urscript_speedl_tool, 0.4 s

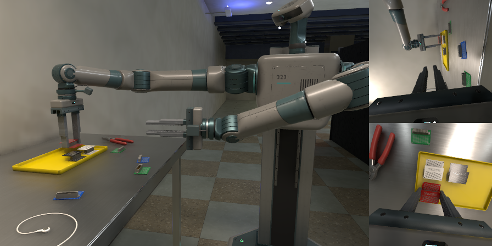R -434 235 953, 1 100 0, -21 1 -98, 59. L -109 150 805, -99 0 12, 0 100 0, 19. Camera 274, 0 17 99, 100 0 0

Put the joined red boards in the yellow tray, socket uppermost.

speedl(in_tool([0.000, 0.002, 0.040, 0.00, 0.00, 0.02]), a=5) # right
rq_move(156) # right
speedl(in_tool([0.000, 0.000, 0.000, 0.00, 0.00, 0.00]), a=5) # left
rq_move(216) # left
